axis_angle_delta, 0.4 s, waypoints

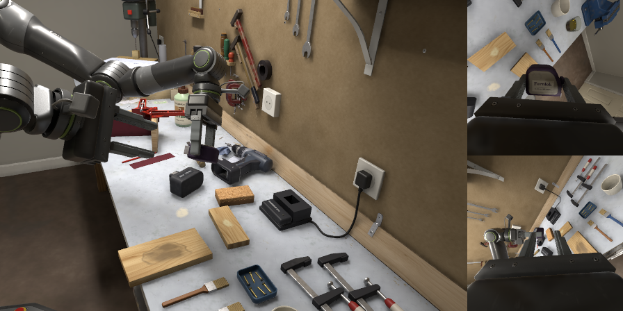R 704 -20 369, 49 74 -47, 19 -61 -77, 38. L 717 182 258, 14 -53 -84, -2 -85 53, 72. Camera 997 -476 608, -27 85 -45, 95 32 4

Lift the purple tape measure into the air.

right position: 1.9 3.0 -1.9
left position: 3.8 -6.5 3.3; rotation: -0.41 0.21 0.89 15.9; gripper: 6.7
